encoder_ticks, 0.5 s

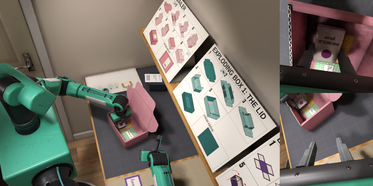R joints 69 50 -92 118 76 -41 3, 499 -82 162, 15 62 -77, 90 -40 -15, 45. L joints 28 38 -51 108 45 -96 144, 484 209 24, 0 0 -100, 100 5 0, 51. Torso joints 733. Base. Camera 141 -590 1335, 32 56 -76, 89 -46 4
2828,2623,1001,3392,2907,1584,2083,45,2370,2482,1470,3273,2564,961,3681,51,733,0,0,2048

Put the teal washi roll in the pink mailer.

2828,2622,1001,3392,2907,1584,2083,45,2370,2481,1470,3270,2564,963,3679,66,732,0,0,2048
